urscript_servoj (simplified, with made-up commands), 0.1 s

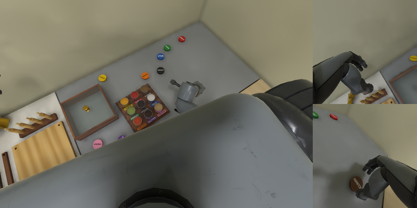R joints -24 34 -30 114 -21 -87 109, 328 -339 58, -1 -2 -100, 31 -95 1, 60, tips 17 9 123, 27 85 125, 6 85 124, -13 40 67. L joints 73 111 -82 113 -99 43 -141, 513 383 369, 1 -1 -100, -98 -19 -1, 53, tips 17 -12 124, 27 -81 125, 6 -81 125, -13 -41 66. Torso joints 881. Base. Head -23 69. Camera 101 -22 749, 33 -14 -93, -39 -92 0
right: servoj([-0.4243, 0.5849, -0.5303, 1.9837, -0.3682, -1.5199, 1.9052])
right: rq_move(97)
right: set_thumb([0.017, 0.009, 0.123])
right: set_index([0.027, 0.085, 0.125])
right: set_middle([0.006, 0.085, 0.124])
right: set_ring([-0.013, 0.040, 0.067])
left: servoj([1.2674, 1.9412, -1.4372, 1.9710, -1.7234, 0.7519, -2.4573])
left: rq_move(115)
left: set_thumb([0.017, -0.012, 0.124])
left: set_index([0.027, -0.081, 0.125])
left: set_middle([0.006, -0.081, 0.125])
left: set_ring([-0.013, -0.041, 0.066])
set_torso([0.881])
set_base([0.000, 0.000, 0.0000])
set_head([-0.4006, 1.2004])

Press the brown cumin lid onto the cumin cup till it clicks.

right: servoj([-0.4169, 0.5761, -0.5380, 1.9521, -0.3746, -1.5014, 1.9161])
right: set_middle([0.006, 0.084, 0.124])
left: set_thumb([0.016, -0.012, 0.124])
set_base([0.000, 0.000, -0.0002])
